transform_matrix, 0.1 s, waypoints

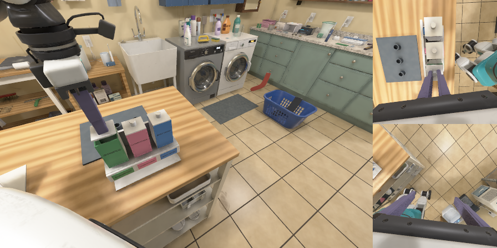R 359 -256 323, 0 0 -100, 0 -100 0, 128. L 300 325 224, 0 0 -100, -53 -85 0, 15. Head 23 43. Camera 146 32 468, 67 28 -68, 39 -92 0
right matrix: 1.000 -0.001 0.001 0.359 -0.001 -1.000 0.000 -0.256 0.001 0.000 -1.000 0.323; gripper: 0.128
left matrix: 0.848 -0.529 0.001 0.300 -0.529 -0.848 0.004 0.325 -0.001 -0.003 -1.000 0.224; gripper: 0.015
head: 0.398 0.752

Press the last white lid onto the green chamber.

right matrix: 1.000 -0.012 0.000 0.359 -0.012 -1.000 0.000 -0.256 0.000 0.000 -1.000 0.323
left matrix: 0.848 -0.530 0.000 0.298 -0.530 -0.848 0.004 0.325 -0.002 -0.003 -1.000 0.216; gripper: 0.007
head: 0.413 0.749
